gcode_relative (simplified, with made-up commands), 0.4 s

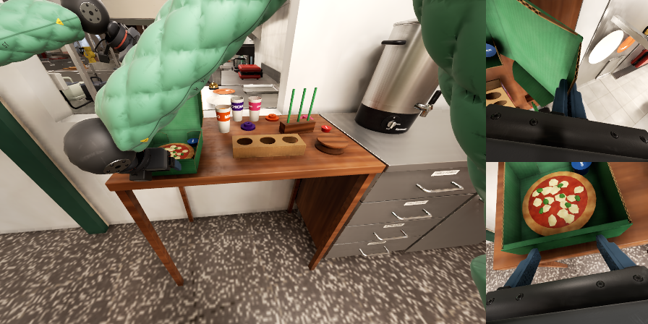R 499 261 45, 66 10 -74, 15 -99 0, 91. L 795 332 246, 58 -41 -70, 80 12 59, 2. Base. Head 2 36. Camera 148 10 334, 80 3 -59, 4 -100 0

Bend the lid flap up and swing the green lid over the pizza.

T1 G91 G1 X5.0 Y1.0 Z-1.5 A0.0 B0.2 C-0.1 S91.0
T2 G91 G1 X-48.9 Y-7.9 Z10.3 A0.8 B-6.2 C0.0 S0.5
